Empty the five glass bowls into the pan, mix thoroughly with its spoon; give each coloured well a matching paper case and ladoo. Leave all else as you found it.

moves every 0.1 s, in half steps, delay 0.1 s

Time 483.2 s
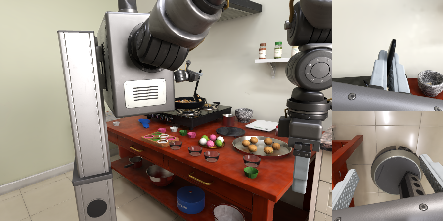C512 R565560345500600501443501418092e547450301 L563519627573500568565532431005e452495590

L482500577
L456504558
L430502513
L419502475
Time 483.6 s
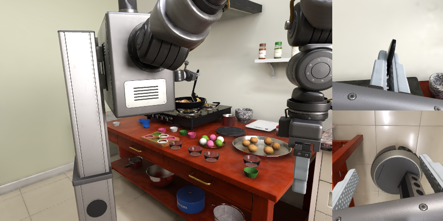C512 R566560345500600501443501418092e547450301 L556519638573500568565531431005e445494589

L423502459
L445500464
L471500478
hold
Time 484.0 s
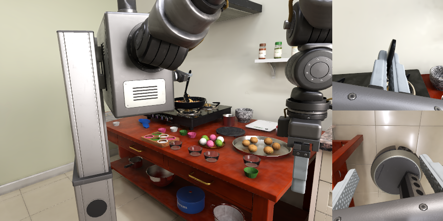C512 R565560345500600501443501418092e547450301 L544519631573500568565532431005e434493588

hold
hold
hold
hold
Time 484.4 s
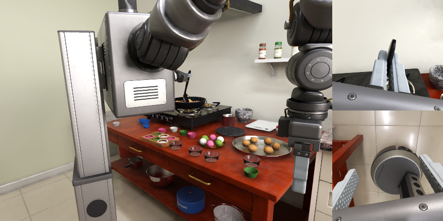C512 R566560345500600501443501418092e547450301 L544519631573500568565532431005e434493588

hold
hold
hold
hold
